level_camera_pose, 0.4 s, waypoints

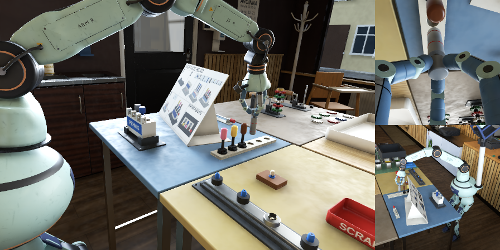R 256 234 856, 14 97 20, -12 -19 98, 17, tips 0 -15 145, 13 8 145, -16 10 145. Base. Camera 378, 1 33 94, 100 -4 0
R564559464514597520488481598017t500500500i500500500m500500500 B500500500

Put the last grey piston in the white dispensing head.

R558539458511597521475482595028t500529479i463478465m537478467
